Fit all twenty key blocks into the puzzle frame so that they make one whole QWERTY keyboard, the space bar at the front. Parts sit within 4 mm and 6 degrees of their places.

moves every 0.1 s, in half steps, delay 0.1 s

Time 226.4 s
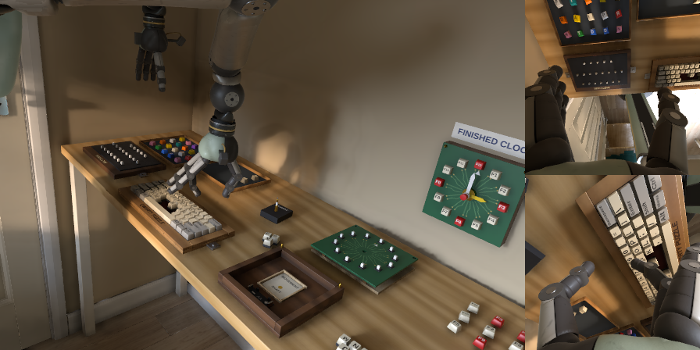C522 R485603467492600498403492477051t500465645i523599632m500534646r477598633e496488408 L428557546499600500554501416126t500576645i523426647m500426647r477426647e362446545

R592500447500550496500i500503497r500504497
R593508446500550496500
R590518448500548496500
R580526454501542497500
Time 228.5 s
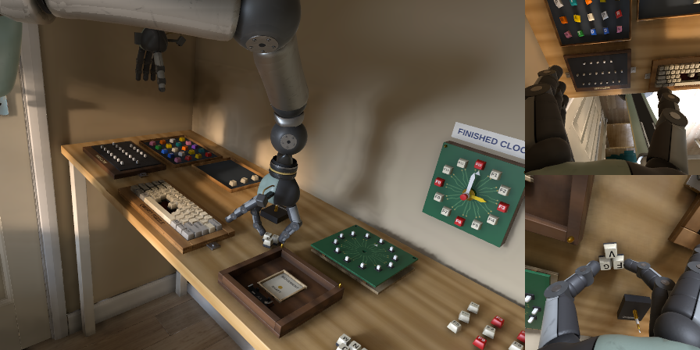C522 R521616449497600501409497541032t500474645i523603629m500523646r477603629e502499390 L427557546499600500554501416126t500576645i523426647m500426647r477426647e362446545

Rt500503499i500499501m500495498r500499501
R499498498t500506498i500496503m500490497r500496503
R499490498t500507498i500493506m500488497r500493506
R495480499t500507498r500494505
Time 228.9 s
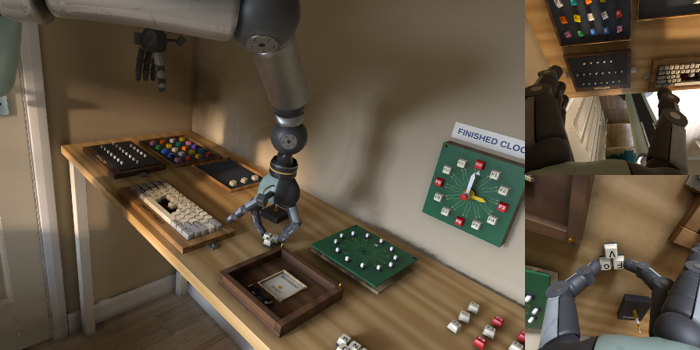C522 R521616449497600501409496540029t500475645i523599632m500522645r477600632e502499391 L427557546499600500554501416126t500576645i523426647m500426647r477426647e362446545

R483468503502502499500t500508498i500494505m500488497r500494505
R468462510502506499500i500493505r500493505
R447462520500510500500t500509498r500494504
R427468530500512500500
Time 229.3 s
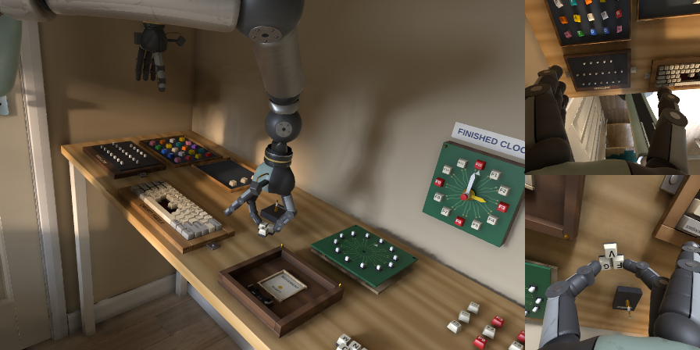C522 R516609451497600502410497543029t500475645i523591638m500521646r477592638e503495388 L427557546499600500554501416126t500576645i523426647m500426647r477426647e362446545

R410480536500516500500i500497502r500496503
R402492539500518500500i500496502r500495503e495504534
R400498540501518502500e492508540
R398498541501518502500r500499500e489510547
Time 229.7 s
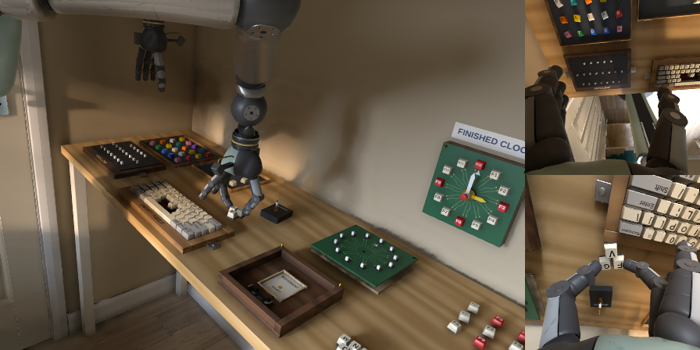C522 R496605459498600502416497554028t500475645i523587641m500522646r477586642e502494392 L427557546499600500554501416126t500576645i523426647m500426647r477426647e362446545

R398498541500518500500i500496502r500499500
R398498541500520500500i500495502r500498501
R398502541501520502500i500495502r500496502
R402502539500518500500i500496502r500496502
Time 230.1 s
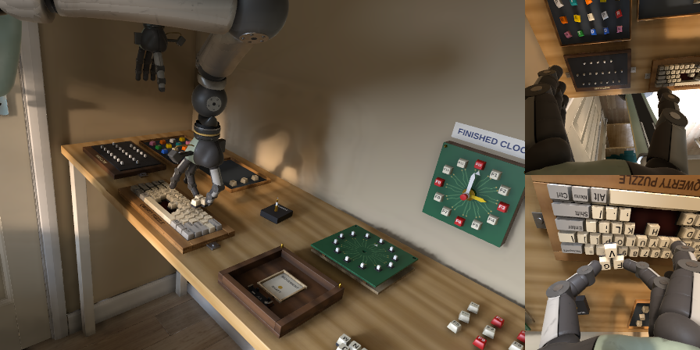C522 R474605468497600502425497566028t500475645i523582643m500522646r477584643e499497403 L427557546499600500554501416126t500576645i523426647m500426647r477426647e362446545

R413504534500516500500i500497502
R424506530500514500500
R448508518501510502500r500498501
R468506510e487506522
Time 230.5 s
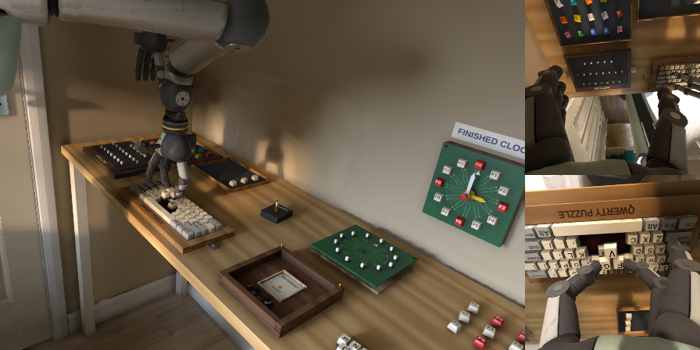C522 R456607475497600502432497574028t500475645i523578645m500522646r477581644e493502415 L427557546499600500554500416126t500576645i523426647m500426647r477426647e362446545

R486504504
R495500499502500499500
hold
hold
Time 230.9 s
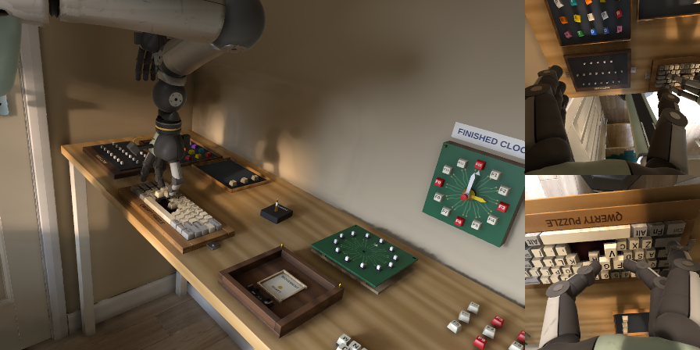C522 R453608476498600503433496575028t500475645i523578646m500522646r477579645e491503418 L427557546499600500553501416126t500576645i523426647m500426647r477426647e362446545

hold
R502502496498500501500
R502506496
R502512496498500501500
R501514497
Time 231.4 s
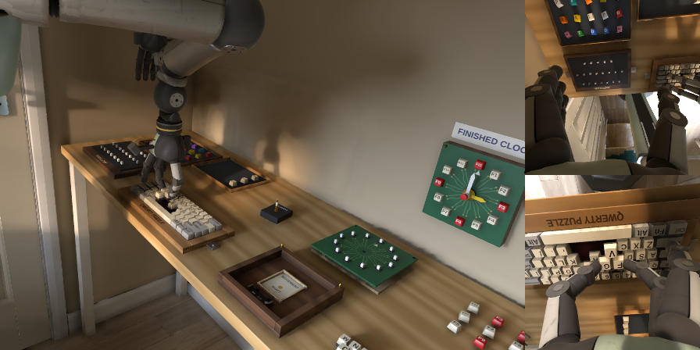C522 R454608476497600502434496575028t500475645i523578646m500522646r477579645e491504418 L427557546499600500554500416126t500576645i523426647m500426647r477426647e362446545

R499510498
hold
hold
hold
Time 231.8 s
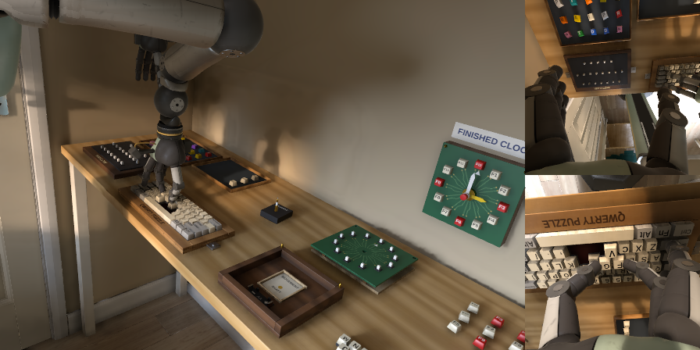C522 R454611476497600502433497575028t500475645i523578646m500522646r477579645e491505419 L427557546499600500554500416126t500576645i523426647m500426647r477426647e362446545

Rt500504499m500494498
Rt500499500m500499500
Rm500501500
Rt500499500
Rm500501500
Rt500499500m500501500
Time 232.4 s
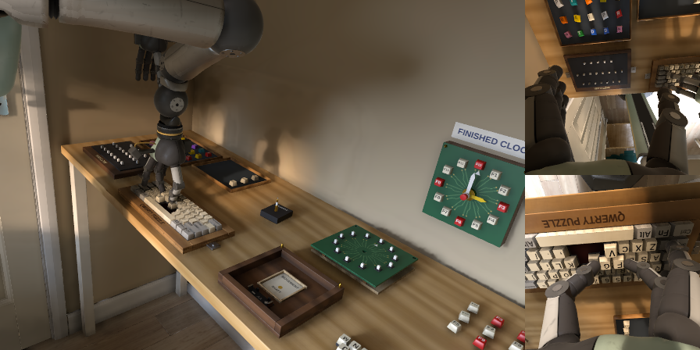C522 R454611476497600502433497575032t500474645i523578646m500523646r477579645e491505419 L427557546499600500554500416126t500576645i523426647m500426647r477426647e362446545

R501494497t500496500m500504500
R501488497
R498484497i500510494r500510495
R498486497i500514492m500502500r500514492
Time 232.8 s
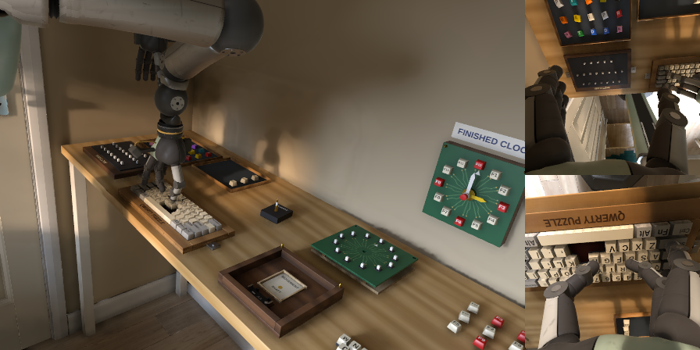C522 R454609476497600502433497575037t500471645i523578646m500526646r477579645e491504418 L427557546499600500554500416126t500576645i523426647m500426647r477426647e362446545

Ri500514492r500513492
R501496497i500513491r500509494
Ri500511491r500508493
Ri500509493r500507494
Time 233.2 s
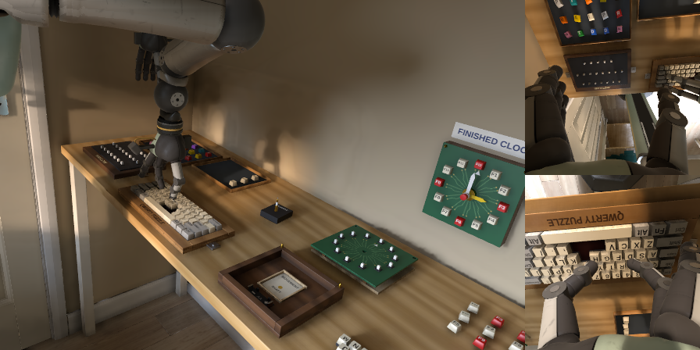C522 R454608476497600502433497575040t500470645i523593637m500528646r477594636e491503418 L427557546499600500554500416126t500576645i523426647m500426647r477426647e362446545

R500498496t500498500m500502500r500506494
R506492487500504500500t500495500m500505500r500508493
R515482479500508500500t500495500m500506500
R531476462501514502500t500496500m500504500r500504496
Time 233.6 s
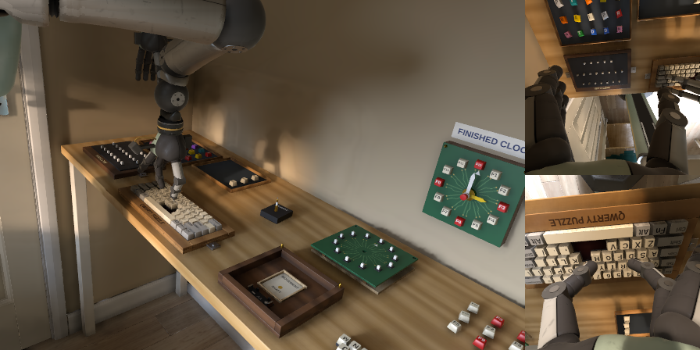C522 R455607475497600502434497575044t500468645i523603629m500530646r477599633e492503417 L427557546499600500554500416126t500576645i523426647m500426647r477426647e362446545

R545472447501520502500
R559474431500528500500r500501499e535480418
R566480420500532500500r500502498e531480413
R570490415500532500500
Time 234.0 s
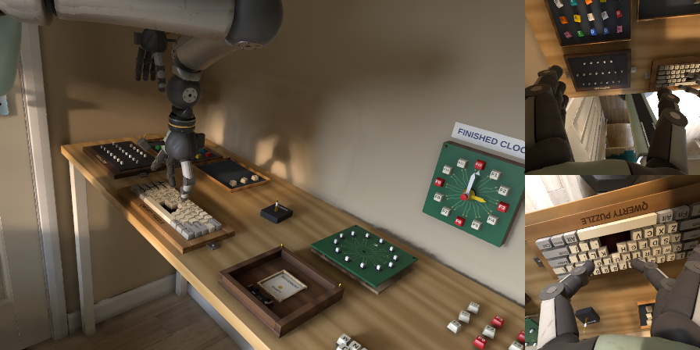C522 R464602465497600502446496584051t500465645i523602629m500534646r477600632e498500404 L427557546499600500554500416126t500576645i523426647m500426647r477426647e362446545

R570496418500532500500r500503497
R571498417500534500500
R571500417500532500500
R570500418500532500500e501496408
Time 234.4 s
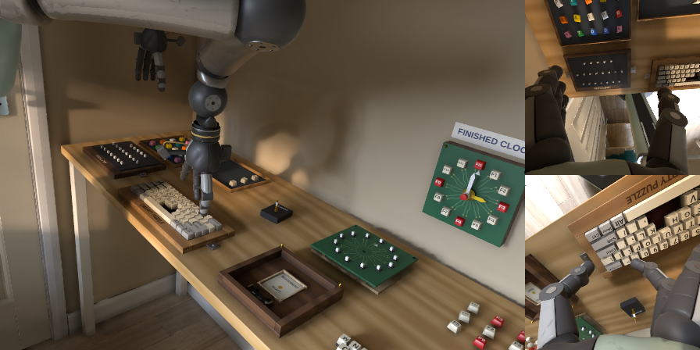C522 R481601447498600503469496595051t500465645i523602629m500534646r477600632e503498381 L427557546499600500554500416126t500576645i523426647m500426647r477426647e362447545

R571500417499534498500e497490413
R571500420499532498500e490492422
R570498418500532500500e489498420
R571496420500532500500e486498427
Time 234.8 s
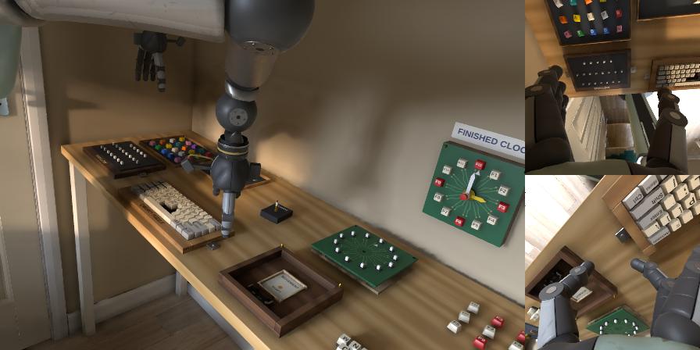C522 R497601430499600503494497600051t500465645i523602629m500534646r477600632e503497361 L427557546499600500554501416126t500576645i523426647m500426647r477426647e362447545

R568500419500532500500e484500435
R568500419499532498500e484500442
R571498420499532498500e483500449
R572498419499534498500e482500455
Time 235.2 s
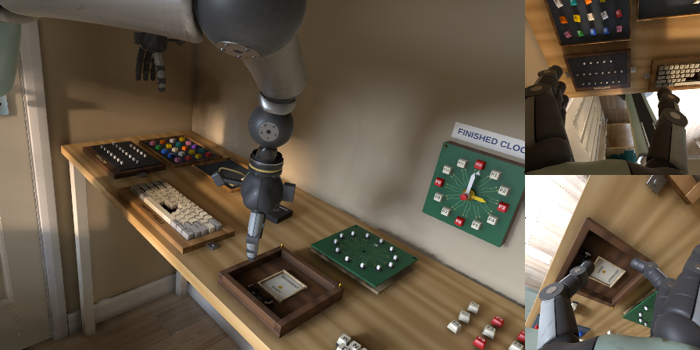C522 R513601412499600504518497598051t500465645i523602629m500534646r477600632e499496345 L428557546499600500554501416126t500576645i523426647m500426647r477426647e362446545

R569498421500532500500e484500463
R571500420500532500500
R572504419499534498500
R569514421499532498500
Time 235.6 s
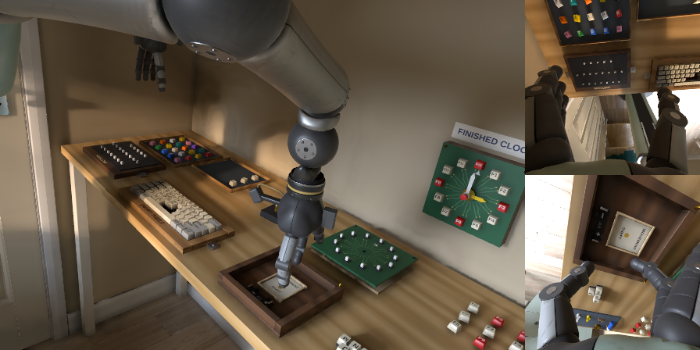C522 R529601395500600504542497591051t500465645i523602629m500534646r477600632e495496335 L427557546499600500554501416126t500576645i523426647m500426647r477426647e362446545

R567524422499532498500
R561534430499528498500
R550536444499524498500e508516516
R535530458499516498500e509510518
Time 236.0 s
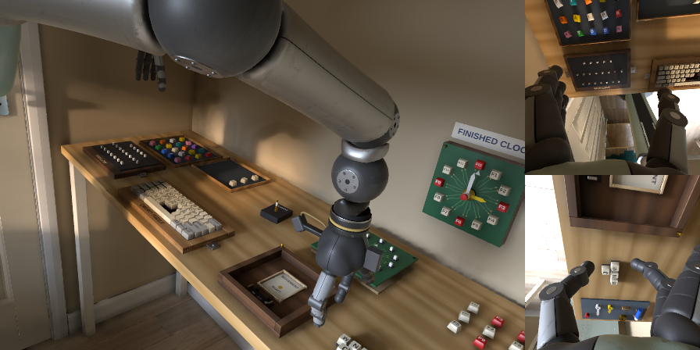C522 R545606378501600503562497578051t500465645i523602629m500534646r477600632e493499333 L428557546499600500554501416126t500576645i523426647m500426647r477426647e362446545

R520518476501510497500
R507508489
hold
hold
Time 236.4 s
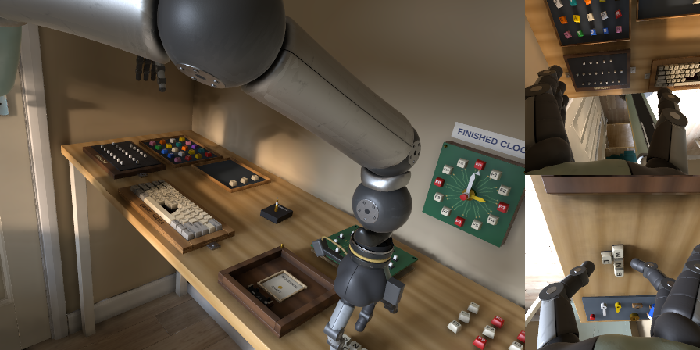C522 R551612372502600503569497572051t500465645i523602629m500534646r477600632e494501335 L428557546499600500553501416126t500576645i523426647m500426647r477426647e362446545

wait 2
R497498499
hold
R496498500
R495498503
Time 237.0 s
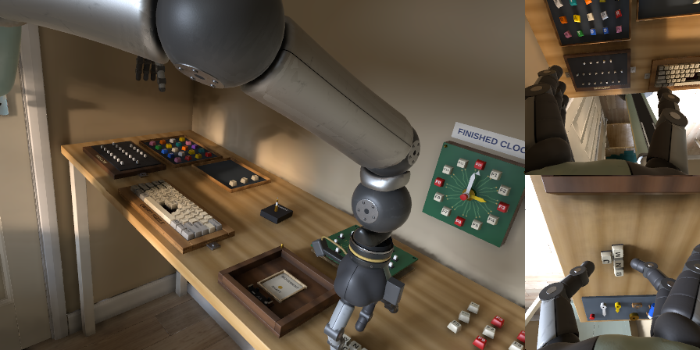C522 R551612372502600503569496572051t500465645i523602629m500534646r477600632e494501335 L428557546499600500554501416126t500576645i523426647m500426647r477426647e362446545

hold
hold
hold
R499506498t500504500m500497500r500503497
R499514498500502500500t500507500m500493500
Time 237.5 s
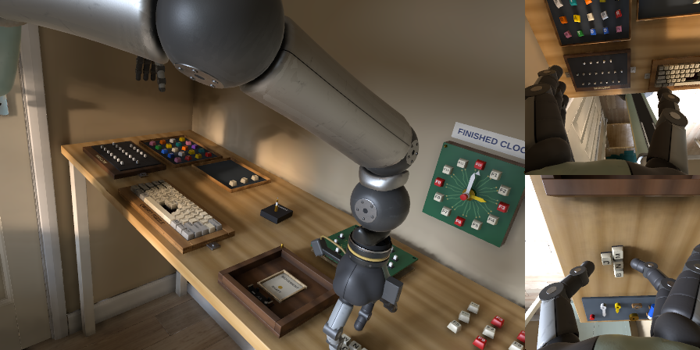C522 R550612372502600503569496572051t500465645i523602629m500534646r477600632e494501335 L428557546499600500554501416126t500576645i523426647m500426647r477426647e362446545

R500518500t500510500m500490500
R501516502t500511500m500489500
R500508500t500504499m500496499r500503497
Rt500501500m500499500
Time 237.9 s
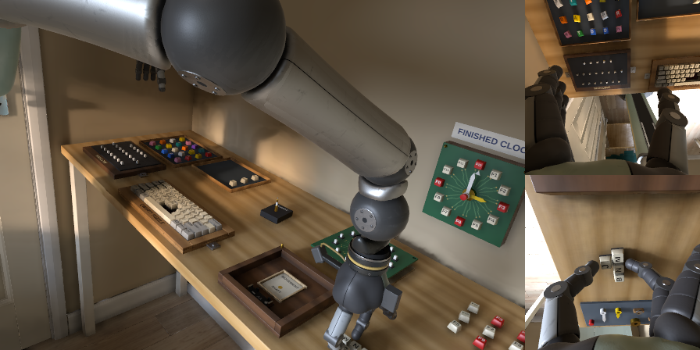C522 R551615372502600503570496572033t500473645i523602629m500525646r477599632e495503337 L428557546499600500554501416126t500576645i523426647m500426647r477426647e362446545

Rt500502499m500497499
Rt500506499i500498501m500491498r500502498
Rt500509497i500494505m500487496r500498501
Rt500509497i500494505m500487496r500495504
R497490502i500494505r500495504
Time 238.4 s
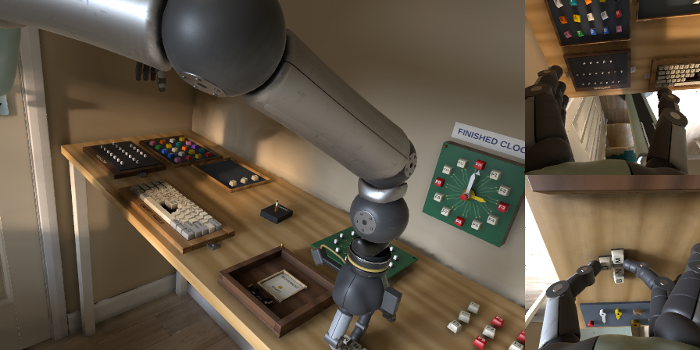C522 R551616372502600503570496572029t500475645i523600632m500522646r477597634e495503337 L428557546499600500554501416126t500576645i523426647m500426647r477426647e362446545

R493478504498496501500t500508498i500494505r500496503
R485464514500486500500i500493505
R473454526500476500500i500493505r500498501
R458452542500464500500
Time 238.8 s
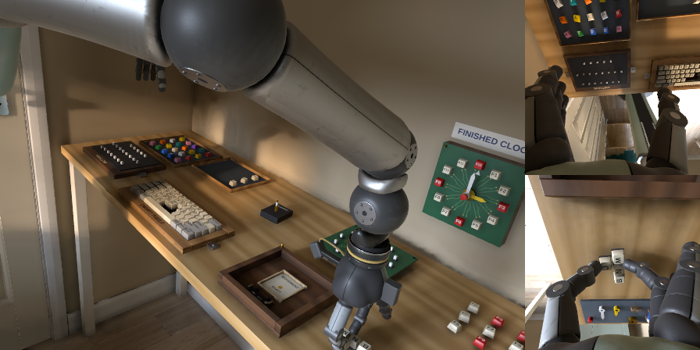C522 R550612374502600503566497575028t500476644i523593637m500522646r477591639e494501335 L428557546499600500554501416126t500576645i523426647m500426647r477426647e362446545

R448458553500452500500
R441474561500444500500r500496502e506482506
R439488565498440501500
R437494566498440501500r500495503
